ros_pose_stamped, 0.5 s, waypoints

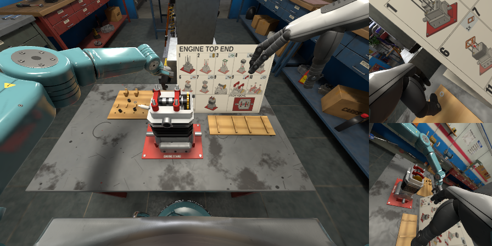R 432 -216 329, 0 0 -100, 50 87 0, 96, tips 16 -12 123, 21 105 124, 4 106 126. L 719 91 72, -1 -1 -100, -97 24 1, 14, tips 17 -27 107, 17 -67 108, 7 -44 74. Base. Head 0 55. Camera 181 0 496, 57 0 -82, 0 -100 0
right_pose: {position: {x: 0.4316, y: -0.2164, z: 0.3291}, orientation: {x: -0.260, y: -0.966, z: 0.001, w: 0.000}}
right_gripper: {position: 0.0960}
right_thumb: {thumb_x: 0.0156, thumb_y: -0.0124, thumb_z: 0.1230}
right_index: {index_x: 0.0213, index_y: 0.1054, index_z: 0.1239}
right_middle: {middle_x: 0.0037, middle_y: 0.1064, middle_z: 0.1255}
left_pose: {position: {x: 0.7187, y: 0.0908, z: 0.0724}, orientation: {x: 0.618, y: -0.786, z: 0.000, w: 0.005}}
left_gripper: {position: 0.0138}
left_thumb: {thumb_x: 0.0175, thumb_y: -0.0266, thumb_z: 0.1067}
left_index: {index_x: 0.0172, index_y: -0.0672, index_z: 0.1079}
left_middle: {middle_x: 0.0067, middle_y: -0.0435, middle_z: 0.0742}
base: {forward: 0.0000, left: 0.0000, turn_left: 0.000}
head: {pan: 0.001, tilt: 0.959}

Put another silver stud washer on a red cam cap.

right_pose: {position: {x: 0.4315, y: -0.2163, z: 0.3292}, orientation: {x: -0.260, y: -0.966, z: 0.001, w: 0.000}}
right_gripper: {position: 0.0956}
right_thumb: {thumb_x: 0.0156, thumb_y: -0.0126, thumb_z: 0.1235}
right_index: {index_x: 0.0214, index_y: 0.1062, index_z: 0.1244}
right_middle: {middle_x: 0.0037, middle_y: 0.1065, middle_z: 0.1255}
left_pose: {position: {x: 0.7333, y: 0.0911, z: 0.0139}, orientation: {x: 0.643, y: -0.766, z: 0.002, w: -0.001}}
left_gripper: {position: 0.0141}
left_thumb: {thumb_x: 0.0174, thumb_y: -0.0262, thumb_z: 0.1071}
left_middle: {middle_x: 0.0067, middle_y: -0.0436, middle_z: 0.0736}
head: {pan: -0.001, tilt: 0.960}
